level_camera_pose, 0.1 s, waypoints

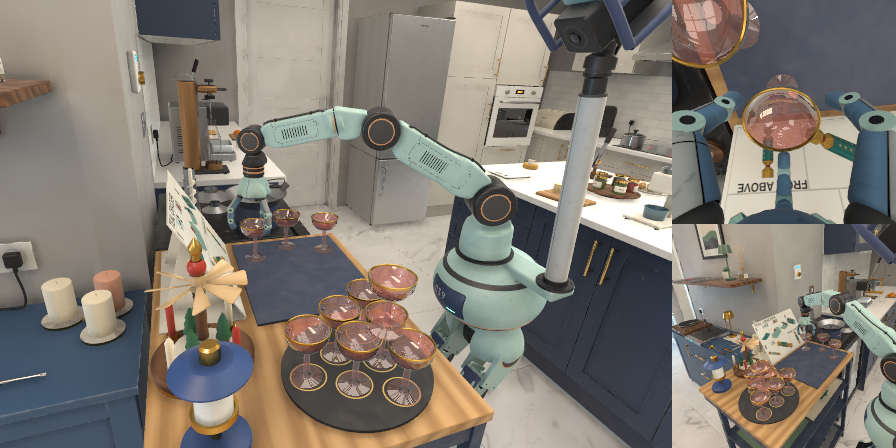R -218 461 1083, -1 100 0, -25 -1 -97, 103, tips 0 -60 147, 51 30 147, -52 30 147. Base. Camera 585, 2 38 92, 100 -6 0
R446615521499600500475499403103t500500500i500500500m500500500 B500500500

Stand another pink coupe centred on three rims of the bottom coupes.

R446615521499600500475499403101t500504500i498499500m503499500
